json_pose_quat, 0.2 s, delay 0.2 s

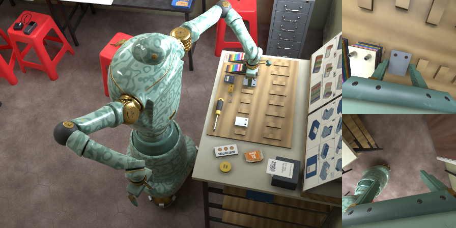R 317 -474 228, 0 0 -100, 0 -100 0, 110. L 403 416 34, 0 0 -100, 29 -96 0, 56. Base. Camera 871 -901 1701, -36 45 -82, 85 51 -9
{"right": {"position": [0.317, -0.474, 0.228], "rotation": [0.000, 1.000, 0.000, 0.000], "gripper": 0.110}, "left": {"position": [0.403, 0.416, 0.034], "rotation": [0.000, -0.989, -0.146, 0.001], "gripper": 0.056}, "base": [0.000, 0.000, 0.000]}

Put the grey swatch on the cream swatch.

{"left": {"position": [0.403, 0.416, 0.028]}}
